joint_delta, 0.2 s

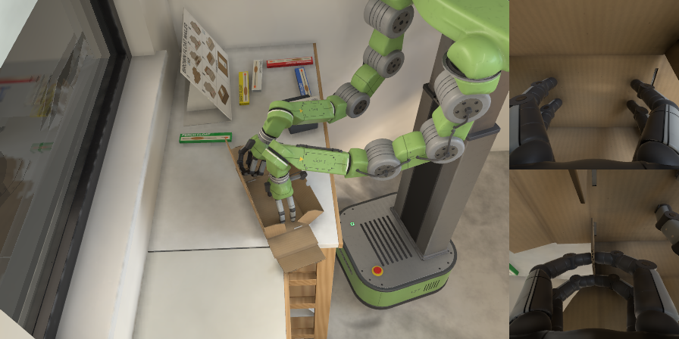R joints -15 -3 37 81 142 99 71, 609 -85 61, 55 2 -83, -4 100 0, 0, tips 18 -7 130, 18 7 130, -18 5 129, -18 -5 129. L joints -16 4 49 52 49 -133 -24, 533 63 16, 1 0 -100, -1 100 0, 108, tips 18 61 146, 18 -63 146, -18 -60 146, -18 62 146. Torso joints 693. Base. Camera 787 946 1302, -13 -63 -76, -95 29 -8

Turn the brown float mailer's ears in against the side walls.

R498490494503502493506500t500514490i499476481m500478484r500522483 L501491519495512483518501t500502501i500500501m500497501r500501501 T499 B500500500
